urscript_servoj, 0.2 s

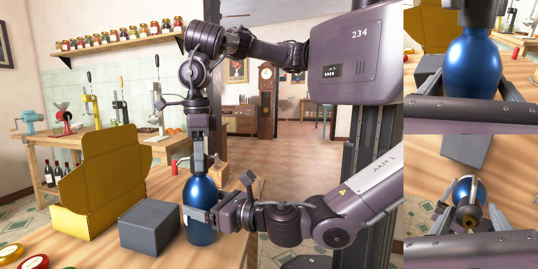R joints 98 3 -112 50 -78 20 162, 612 -65 966, 0 0 -100, -43 -90 0, 64. L joints 56 18 -112 52 35 27 -101, 614 -64 858, 41 -91 -9, -91 -42 0, 92. Torso joints 762. Base. Camera 824 367 1126, -45 -87 -19, -89 46 -4
servoj([1.7079, 0.0583, -1.9586, 0.8643, -1.3669, 0.3450, 2.8273]) # right
rq_move(107) # right
servoj([0.9813, 0.3089, -1.9561, 0.9035, 0.6121, 0.4642, -1.7659]) # left
rq_move(42) # left
set_torso([0.762])
set_base([0.000, 0.000, 0.0000])

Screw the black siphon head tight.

servoj([1.8108, 0.0419, -2.0870, 0.9198, -1.3061, 0.4891, 2.5343]) # right
servoj([0.9806, 0.3081, -1.9559, 0.9018, 0.6124, 0.4651, -1.7656]) # left
rq_move(66) # left
